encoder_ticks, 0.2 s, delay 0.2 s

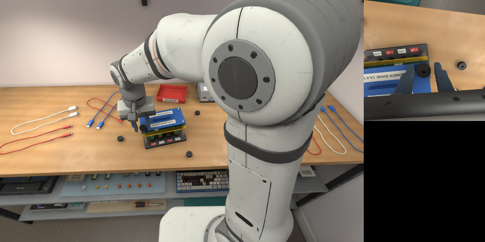R joints -41 10 113 0 57 -152, 393 287 117, 0 0 -100, -22 97 0, 34. Torso joints 372. Base. Camera 2 149 582, 67 -1 -74, -1 -100 0
1585,2162,3331,2049,2695,316,34,372,0,0,2048

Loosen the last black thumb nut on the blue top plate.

1583,2162,3330,2046,2697,814,34,372,0,0,2048
